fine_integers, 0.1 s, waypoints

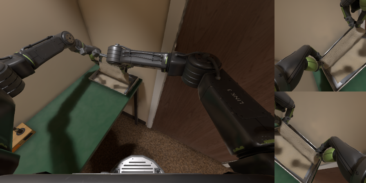R 588 76 120, 10 3 -99, 96 -27 9, 0, tips 16 41 125, 24 51 126, 8 48 126, -10 43 56, -22 42 51. L 674 247 111, 6 -3 -100, -75 66 -7, 0, tips 15 -41 124, 25 -50 126, 6 -52 125, -10 -43 56, -22 -42 51. Base. Head 0 52. Camera 99 2 554, 61 0 -79, 0 -100 0
58777,7620,11974,24743,18731,1481,0,1604,4051,12513,2432,5059,12567,754,4829,12568,-1042,4310,5576,-2194,4178,5101,67418,24680,11099,-12704,28284,-863,0,1503,-4086,12418,2471,-5019,12566,649,-5162,12534,-1028,-4322,5589,-2193,-4164,5066,0,0,0,8,9061

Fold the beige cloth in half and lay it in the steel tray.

60277,6621,13474,24221,18383,1814,0,1618,5557,11967,2238,4503,12330,584,4182,12258,-1062,4343,5549,-2119,4086,5193,68919,23681,12099,-12500,27858,-1722,0,1640,-5190,11950,2215,-4313,12294,548,-4580,12199,-1040,-4336,5582,-2150,-4159,5061,-31,-15,-3,-158,8940
